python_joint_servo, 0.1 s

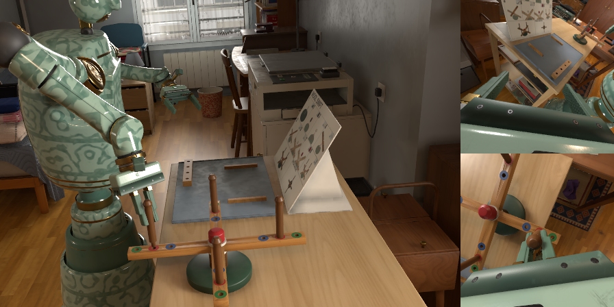R joints 37 127 -72 133 76 -46 -76, 229 -561 949, 18 -29 -94, -86 -50 -1, 16. L joints -42 65 29 122 138 -53 126, 355 307 947, 41 -78 -47, -85 -51 11, 110. Torso joints 325. Base. Camera 320 -1533 1486, 10 92 -38, 99 -13 -6
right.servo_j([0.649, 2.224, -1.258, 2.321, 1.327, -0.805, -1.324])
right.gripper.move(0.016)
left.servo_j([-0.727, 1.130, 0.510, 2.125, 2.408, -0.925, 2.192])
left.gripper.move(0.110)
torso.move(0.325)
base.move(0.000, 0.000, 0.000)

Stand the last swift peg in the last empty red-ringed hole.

right.servo_j([0.652, 2.213, -1.274, 2.321, 1.297, -0.804, -1.304])
right.gripper.move(0.000)
left.servo_j([-0.728, 1.130, 0.511, 2.126, 2.409, -0.926, 2.192])
